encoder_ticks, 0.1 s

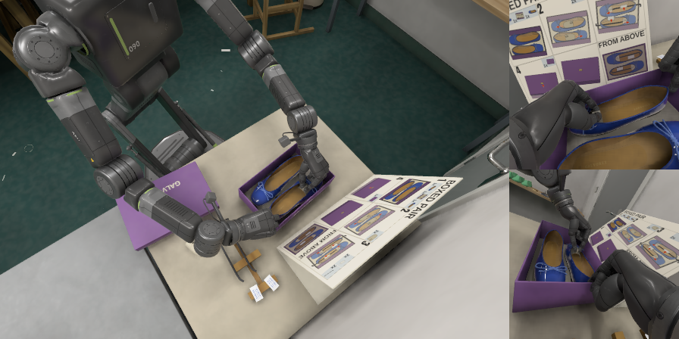R joints 38 18 -16 59 80 -61 -56, 595 -137 62, 10 45 -89, 62 67 41, 0, tips 21 44 80, 18 45 124, 6 43 75, -10 40 66, -22 39 60. L joints 46 10 -42 60 38 -44 27, 634 19 47, 4 -40 -91, -99 13 -11, 0, tips 16 -39 124, 17 -54 126, 6 -45 62, -10 -43 56, -22 -42 51. Torso joints 351. Base. Camera 688 -354 902, -24 35 -91, 81 59 1
2478,2250,1860,2720,2958,1354,1416,0,21,44,80,18,45,124,6,43,75,-10,40,66,-22,39,60,2568,2158,1566,2733,2477,1547,2360,0,16,-39,124,17,-54,126,6,-45,62,-10,-43,56,-22,-42,51,351,0,0,2048

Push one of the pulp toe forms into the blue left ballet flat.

2479,2247,1859,2718,2958,1356,1414,0,21,45,80,16,53,126,6,43,75,-10,40,66,-22,39,60,2568,2156,1566,2734,2478,1547,2361,0,18,-52,120,19,-40,120,6,-45,62,-11,-43,57,-22,-42,50,351,0,0,2048
